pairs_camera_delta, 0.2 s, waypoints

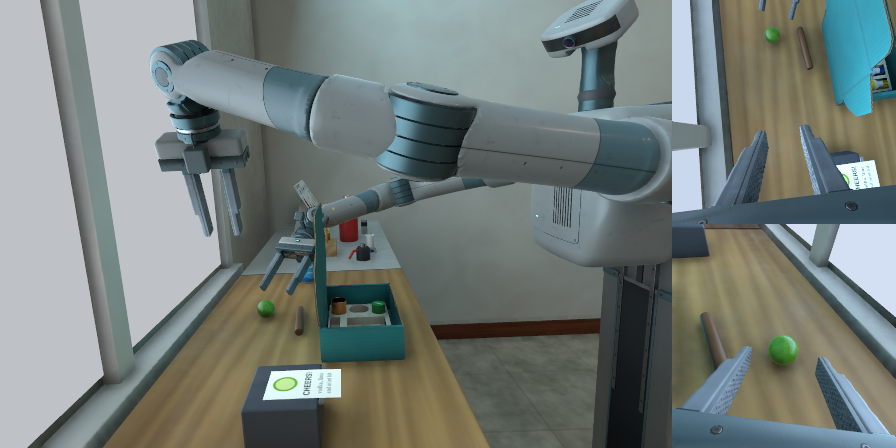R -162 173 1103, -37 71 -60, -87 -5 48, 79. L -196 5 697, 5 84 54, 100 -5 -3, 40. Base. Camera 1248, -5 -98 -18

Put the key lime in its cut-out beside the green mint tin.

R: position x=-11 y=+22 z=-19 rotation rx=+0.1 ry=+0.1 rz=+0.0 | L: position x=+0 y=+0 z=+0 | base forward=+0 left=+0 turn_left=+0.0
